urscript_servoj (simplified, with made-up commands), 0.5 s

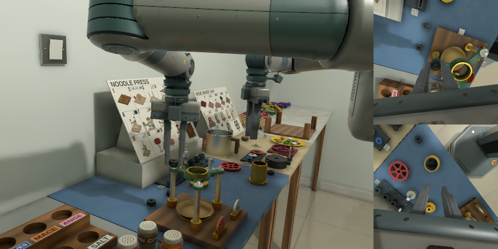R joints 79 51 -86 138 82 -92 49, 414 -222 190, 0 0 -100, -61 79 0, 32. L joints 92 28 -105 110 -93 77 15, 543 93 160, 0 0 -100, -92 -39 0, 25. Torso joints 781. Base. Camera 151 808 449, 44 -87 -22, -89 -46 5
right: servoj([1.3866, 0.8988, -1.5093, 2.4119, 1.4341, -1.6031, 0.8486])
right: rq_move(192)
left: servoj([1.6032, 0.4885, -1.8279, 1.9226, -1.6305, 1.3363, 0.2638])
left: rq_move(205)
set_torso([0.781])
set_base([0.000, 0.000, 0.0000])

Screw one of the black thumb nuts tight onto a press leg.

right: servoj([1.4068, 0.8992, -1.5146, 2.4127, 1.4506, -1.6010, 0.8503])
left: servoj([1.6286, 0.4860, -1.8572, 1.9230, -1.6103, 1.3090, -1.0417])
left: rq_move(255)
set_torso([0.776])
set_base([0.000, 0.000, 0.0001])
